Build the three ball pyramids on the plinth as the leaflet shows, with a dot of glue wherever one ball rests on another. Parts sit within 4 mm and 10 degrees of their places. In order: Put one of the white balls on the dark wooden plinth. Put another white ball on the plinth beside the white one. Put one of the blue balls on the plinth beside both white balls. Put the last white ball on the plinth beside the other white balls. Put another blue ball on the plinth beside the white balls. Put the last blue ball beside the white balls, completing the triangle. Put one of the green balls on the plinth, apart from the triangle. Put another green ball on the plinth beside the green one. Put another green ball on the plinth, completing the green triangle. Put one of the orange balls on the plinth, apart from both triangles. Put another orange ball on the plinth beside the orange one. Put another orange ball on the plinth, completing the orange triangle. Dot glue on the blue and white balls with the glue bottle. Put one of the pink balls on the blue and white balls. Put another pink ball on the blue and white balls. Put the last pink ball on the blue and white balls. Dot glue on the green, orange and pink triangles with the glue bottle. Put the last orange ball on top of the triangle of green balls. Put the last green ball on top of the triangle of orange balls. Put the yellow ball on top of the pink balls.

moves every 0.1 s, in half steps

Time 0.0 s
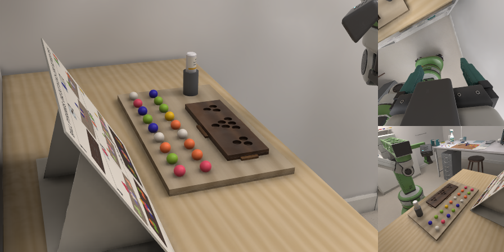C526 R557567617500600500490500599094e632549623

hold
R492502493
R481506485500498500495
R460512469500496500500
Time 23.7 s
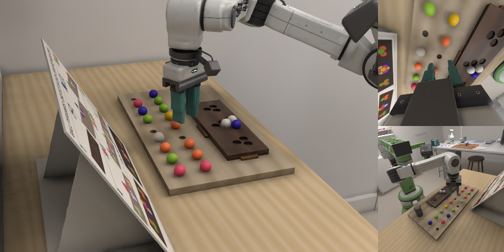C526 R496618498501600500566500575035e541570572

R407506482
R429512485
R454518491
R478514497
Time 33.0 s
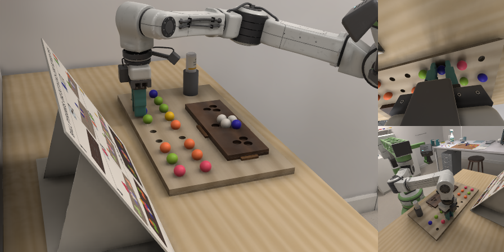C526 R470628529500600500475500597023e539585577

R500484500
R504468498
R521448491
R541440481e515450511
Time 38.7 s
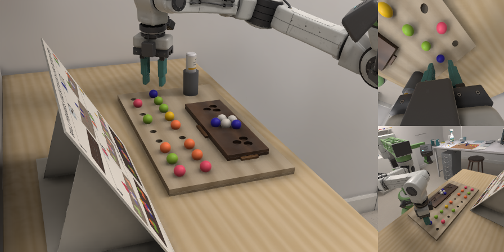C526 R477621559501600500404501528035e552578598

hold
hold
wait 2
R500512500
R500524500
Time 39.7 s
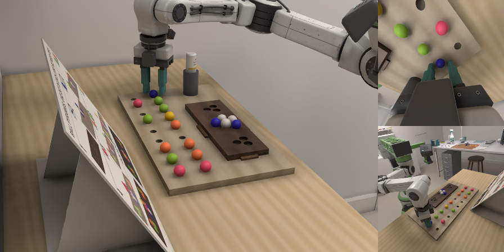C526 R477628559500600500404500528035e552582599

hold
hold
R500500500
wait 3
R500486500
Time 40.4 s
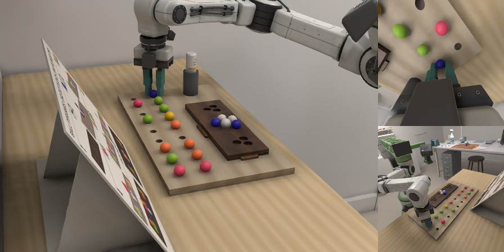C526 R477628559500600500404500528023e552582599

R502468498
R519446485
R538438468e512460501
R557452452500496500500e519464509
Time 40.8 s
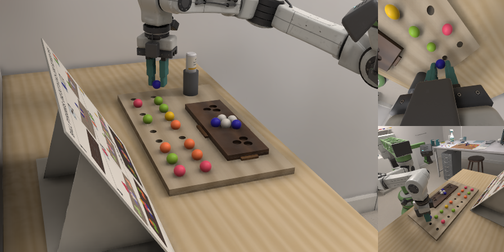C526 R481619556500600500404500528023e554576599

R572476439500494500500e519476513
R581492433500494500500e517486515
R583496431e513488511
R583498429498496498500e508484503
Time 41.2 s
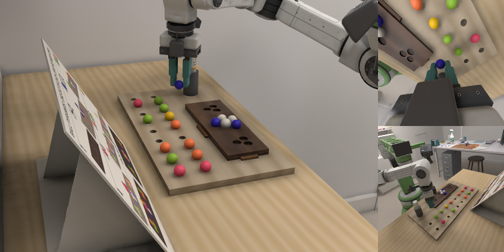C526 R497615543499600501403499524023e557572602

R583500429498496498500
R581500431500494498500
R581502431500494500500
R574504437
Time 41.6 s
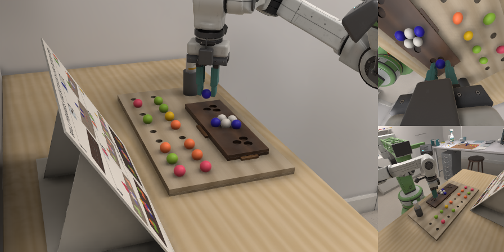C526 R514616528499600501402499520023e558569601

R564508446498498498500e495486486
R547514461498498498500e495494490
R530518476e494502494
R513516489
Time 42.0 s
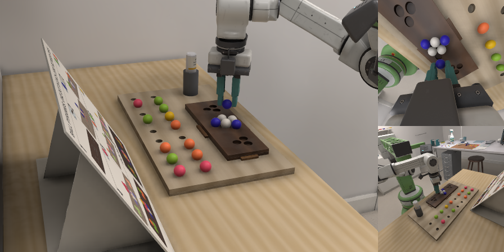C526 R524618520500600500402500519023e556568599

R504508496
R500504500
hold
hold
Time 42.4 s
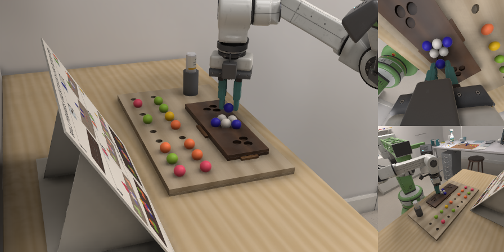C526 R524620519500600500402500519023e556568598

R500498500
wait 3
R500510500
R500520500
R500524500
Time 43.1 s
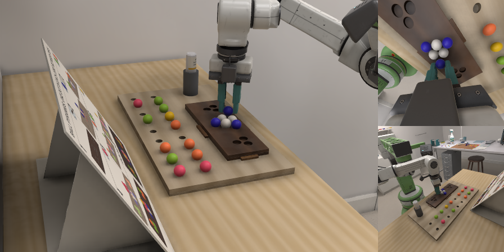C526 R524622519500600500402500519023e556570599

R500520500
R500516498
R500510498500500500512
hold
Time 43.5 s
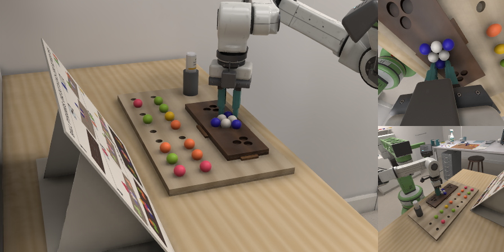C526 R524625519500600500402500519023e555572599

hold
hold
hold
hold
R500486500
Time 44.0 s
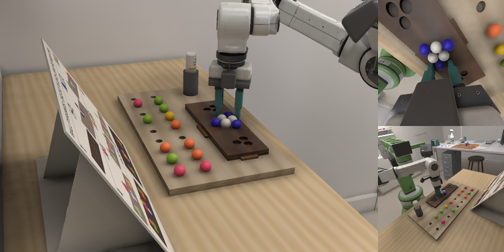C526 R524625519500600500402500519035e555572599

R496472502
R473462516
R448464533e508490505
R427476545e504498504
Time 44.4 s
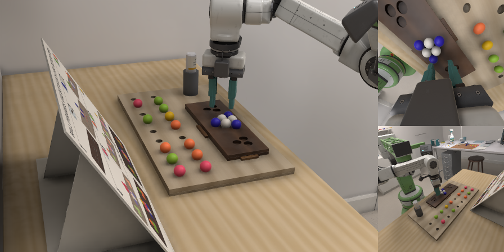C526 R519619522500600500402500519035e556570599

R416490551e498508502
R412498554e492518499
R412498552e490516495
R412500552e487514489
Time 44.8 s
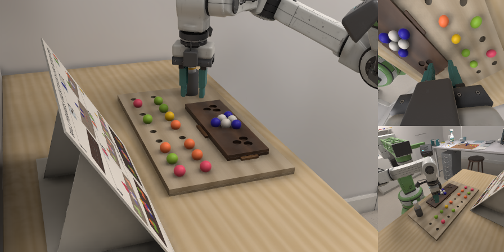C526 R501617533501600500402501519035e555572599

R414502552e485514485
R423504549e483514483
R433508540e483516483
R452512527e487512487
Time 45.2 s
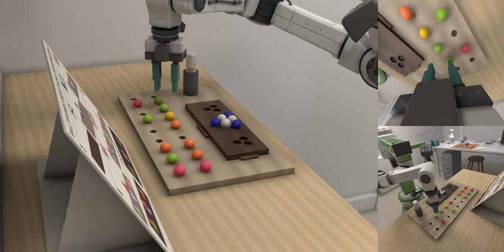C526 R484618543501600500402501519035e551575595

R471516518
R487512507
R496508502
R500504498
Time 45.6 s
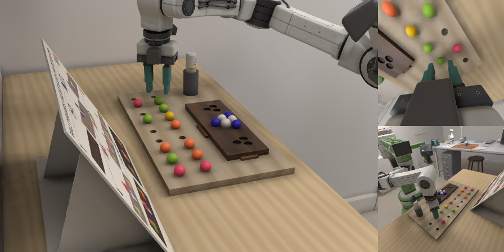C526 R480621546500600500402500519035e550577594

R500502500
R500500500
hold
hold
R500512498
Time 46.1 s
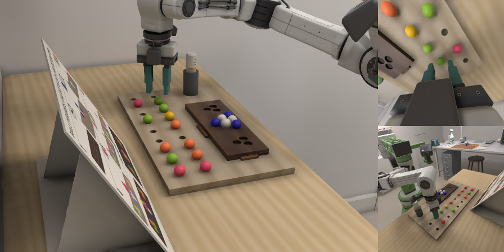C526 R480621546500600500402500519035e550577594

R502524498
R502530500
R500526500500500500485
R500520500
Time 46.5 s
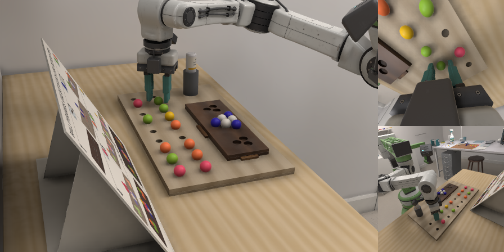C526 R480627545500600500402500519035e550581595

R500512500
hold
hold
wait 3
R500486500
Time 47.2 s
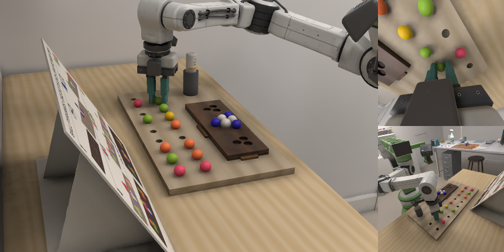C526 R481628546500600500402500519023e549582595

R502468496e502478494
R517446483e505464492
R534438466e507460492
R552452445e506466494
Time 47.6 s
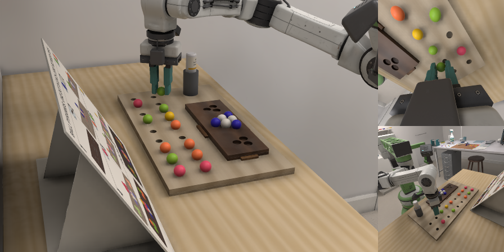C526 R484619542500600500402500519023e550575594

R565476430e504476494
R573492425e502484494
R573496423e499486490
R573498423e495484484
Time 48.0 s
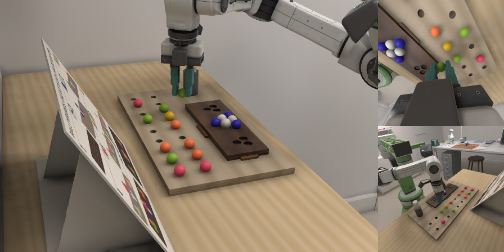C526 R498616526500600500402500519023e551571593

R573500423e493484480
R575500423e492484473
R573498423e488484467
R573498423e486484463
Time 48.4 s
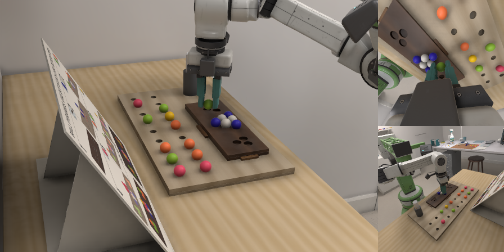C526 R514616510500600500402500519023e549567587

R571500425e487482459
R567504430e487484457
R558508440e487490461
R541514457e488498471
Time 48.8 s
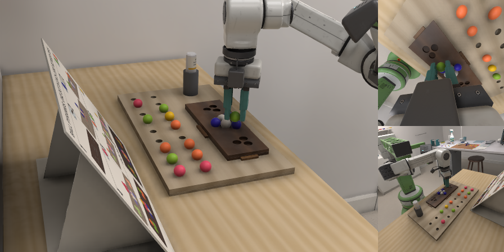C526 R527616495500600500402500519023e546564579

R526518474e491504481
R513514489
R504508496
R500504500
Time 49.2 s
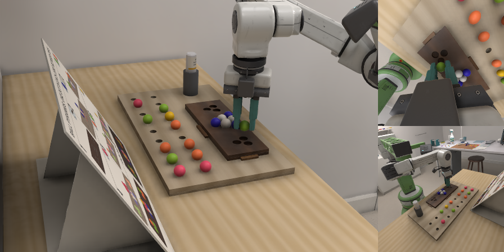C526 R531619492500600500402500519023e545565576

hold
hold
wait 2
R498508500
R498518498
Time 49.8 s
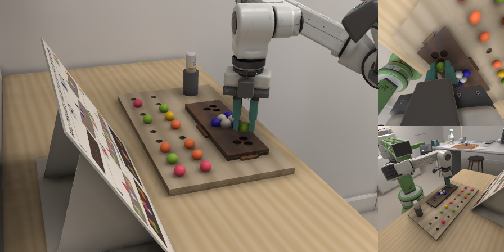C526 R531620492500600500402500519023e545565576

R500524498
R502522500
R502516502
R500510500500500500512
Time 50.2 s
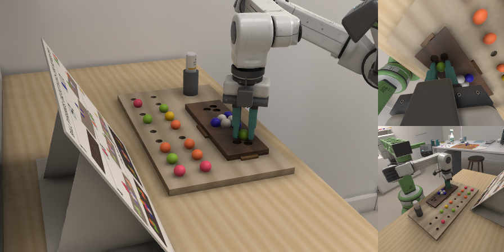C526 R531625492500600500402500519023e544568577

hold
hold
hold
hold
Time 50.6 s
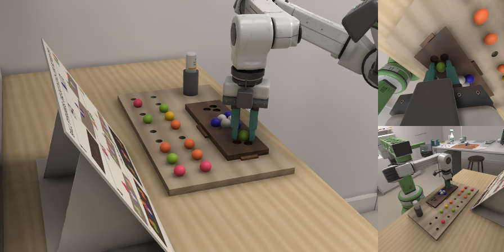C526 R531626491500600500402500519031e544568576

hold
hold
hold
R500482502
R494466504
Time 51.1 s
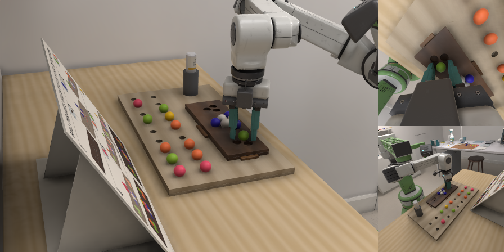C526 R531624491500600500402500519035e544568576

R463460516e510482507
R428468529e507492511
R407480540e501508512
R399492543e495518508
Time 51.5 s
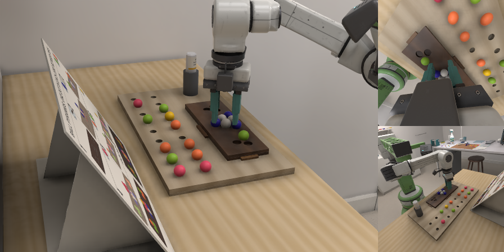C526 R518618497500600500402501519035e545567578

R397498545e494520504
R395500545e490520495
R395500543e489518487
R397502543e487516479
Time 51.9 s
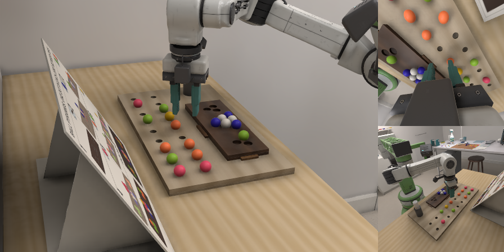C526 R496617506501600500402501519035e543571577

R403504542e486516475
R413506536e486516473
R434512528
R457516517
